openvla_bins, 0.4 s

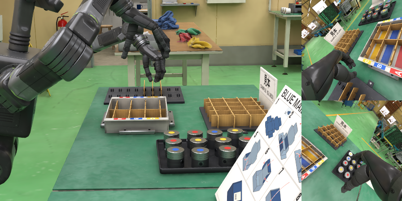R -18 -134 1332, 1 97 26, 98 -6 17, 96, tips 15 -12 123, 21 106 124, 4 106 125, -13 107 122, -28 104 102. L 12 -87 1826, 5 99 16, -81 -6 59, 14, tips 15 -32 124, 23 -61 125, 7 -61 125, -10 -40 65, -21 -39 60. Base. Camera 486, -2 -97 -26

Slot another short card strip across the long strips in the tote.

128 128 128 128 128 128 255 128 128 128 128 128 128 128 128 128 128 128 128 128 128 128 140 112 189 136 71 118 37 128 128 128 128 128 128 128 128 128 128 128 128 128 128 128 128 128 128
